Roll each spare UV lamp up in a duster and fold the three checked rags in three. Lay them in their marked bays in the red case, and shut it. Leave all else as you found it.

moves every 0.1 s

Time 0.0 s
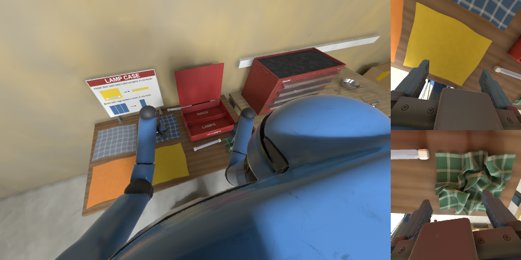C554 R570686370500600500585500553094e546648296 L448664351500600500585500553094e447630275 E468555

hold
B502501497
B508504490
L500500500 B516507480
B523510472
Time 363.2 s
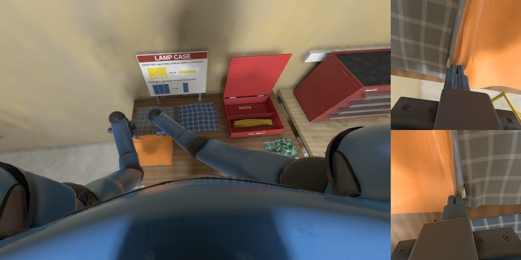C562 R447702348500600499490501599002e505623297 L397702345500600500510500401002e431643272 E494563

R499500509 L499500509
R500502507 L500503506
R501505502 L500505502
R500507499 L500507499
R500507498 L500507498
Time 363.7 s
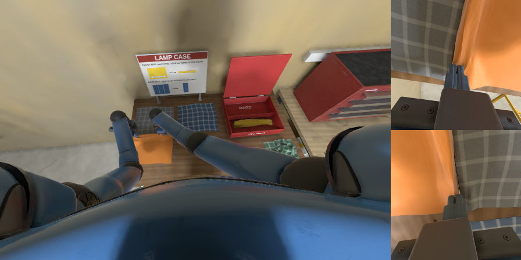C562 R447704350500600499490501599002e503620300 L397704347500600500510500401002e430642274 E494563

R500504499
hold
R500500500 L500500500
hold
hold
R501500499500500500515 L500500499500500500515
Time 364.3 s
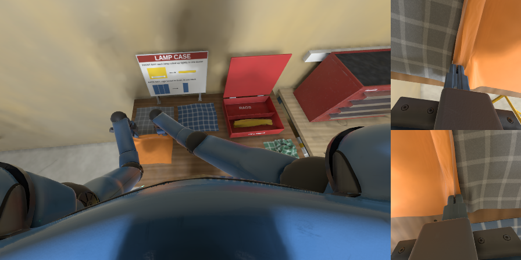C562 R447705350500600499490501599002e502619300 L397705346500600500510500400002e431643274 E494563

R501500499500500500531 L500500499500500500531
R500500498 L500500498
R500501498500500500540 L501500498500500500539
R500501498500500500540 L501501499
R500500498500500500537 L500501499
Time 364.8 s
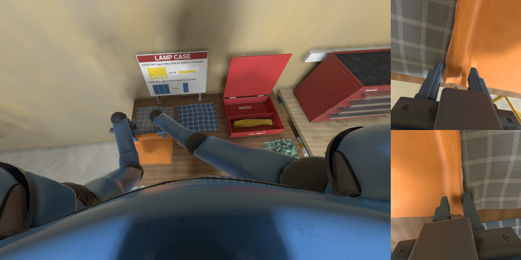C562 R447706349500600499490501599033e503620299 L397706346500600500510500400049e431643274 E494563

L500500499
hold
hold
R500500500
R500502500 L500502499
R500504500501501500500 L500504499
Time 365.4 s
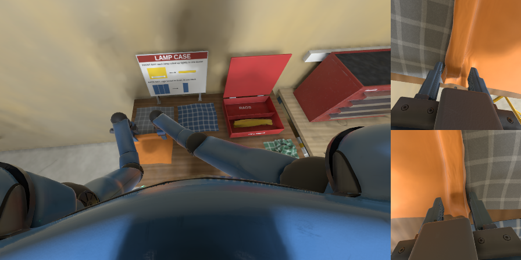C562 R447706349500600499490500599049e503620299 L397706345500600500510499400049e431643273 E494563

R501505499 L500505499
R501506499 L500505499501500501500
R500506499 L500505499
R500505499 L501505499
R500505499 L501505499
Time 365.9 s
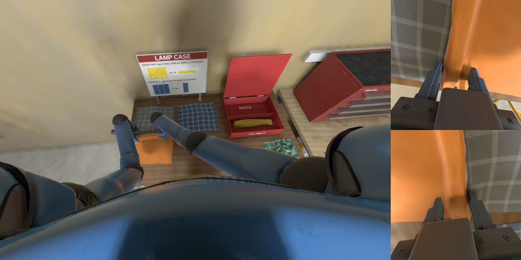C562 R447710349500600500491500600049e502619300 L397709345500600500510500400049e431643273 E494563

R500504499 L500506498
R500504499 L500505498
R500503499
hold
L500500500
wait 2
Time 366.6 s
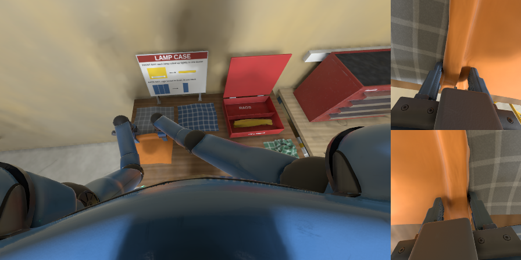C562 R447711349500600500491500600049e501617300 L397711344500600500510500400049e431643272 E494563

R500500498500500500495 L500500498500500500495
R500500497500500500490 L501500497500500500490
R501500496 L501499496
R501499496500500500488 L501499496500500500485
R500499496 L500500496500500500492
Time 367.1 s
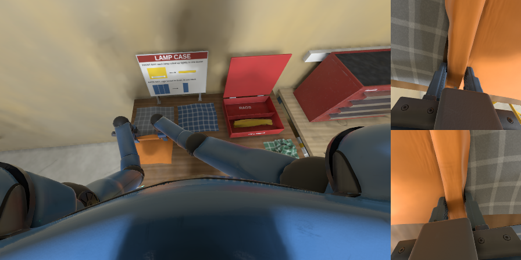C562 R447711347500600500491500600034e502620299 L398711343500600500510500400031e432644271 E494563

R500500496500500500492 L500500496500500500492
R501500496 L500500496
R500500496500500500503 L501500496
R500500498 L501500498500500500503
hold
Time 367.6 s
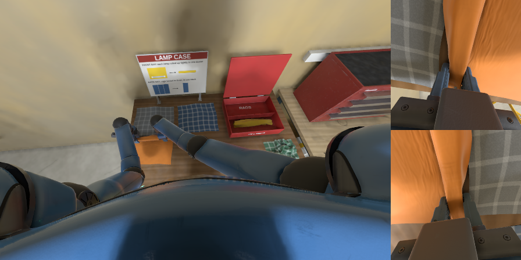C562 R447711345500600500491500600029e503622297 L398711341500600500510500400027e433644269 E494563

hold
hold
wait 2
R500499498500500500492 L500499499500500500492
L500499498
hold
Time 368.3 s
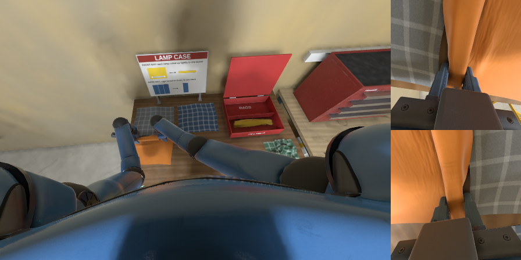C562 R447711345500600500491500600029e504623296 L398711341500600500510500400029e433645269 E494563

R500500500 L500500499
R500500500500500500492
hold
L500500500500499500492
hold
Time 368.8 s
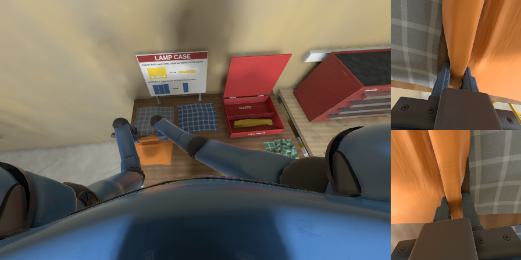C562 R447711345500600500491500600024e503623296 L398711340500600500510500400024e433645269 E494563

hold
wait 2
R500497499e501498499 L500496501e500496501
R500489499e501491499 L500489501e500489501
R500481499e501484498 L500481501e500482500
R500476499e502482498 L500476500e500479500
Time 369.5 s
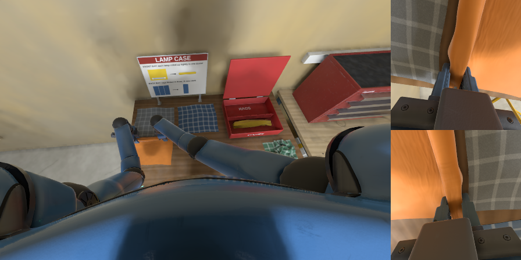C562 R447711345500600500491500600024e504623296 L398711340500600500509500400024e433645269 E494563

R501474499e503483497 L500474500e500480500
R500477499e502482498 L500477500e500480500
R500483499e499479500 L500483501500499500500e500480501
R500491500e497480502 L500491501e500483501
Re498490501
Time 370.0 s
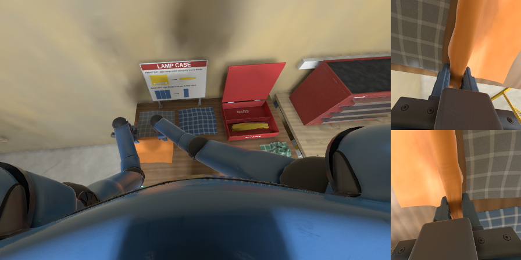C562 R447711345500600500491500600024e504623296 L398711341500600500509500400024e432645269 E494563

hold
R500500499
hold
hold
hold
R500498499 L500497500
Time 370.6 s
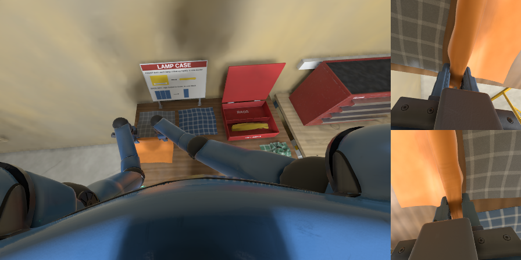C562 R447711345500600500491500600024e504623296 L398711341500600500509500400024e433645269 E494563

R500490499500500500500 L500489499500500500500
R501481498 L501481497
R503476497 L503476496
R504474497 L504474496
R505473498 L505473496500499500500
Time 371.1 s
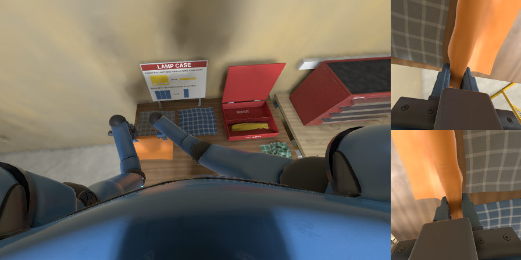C562 R448701344500600500491500600024e508628292 L399701339500600500509500400024e434645267 E494563

R506473499500499500500 L506474497
R507475500 L507475499
R509477501 L509476500
R513476502 L512476502
R517476503501500500500 L517476503501500500500
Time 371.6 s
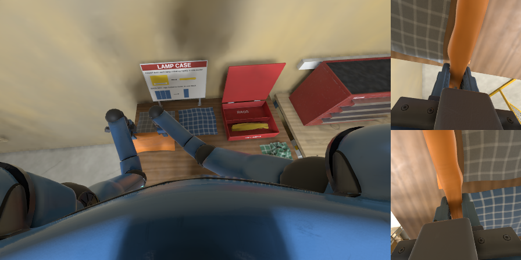C562 R453687344500600500490500600024e513632290 L404687339500600500510500400024e435645267 E494563

R523477505502500500500 L523477505502500500500
R529478507503500500500 L529478506502499500500
R532480508 L532480508502500500500
R534484509502500500500 L534483509502500500500
R534489510 L533489510
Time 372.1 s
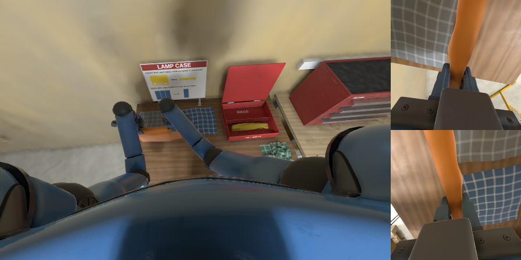C562 R469676348499600505490495599024e521637288 L419676343499600504510504401024e439645268 E494563

R532493510 L532494510501500500500
R531496509501500499500 L531497510
R530498509 L530499509
R530499509 L530499509
R530499510500500500500 L530498509
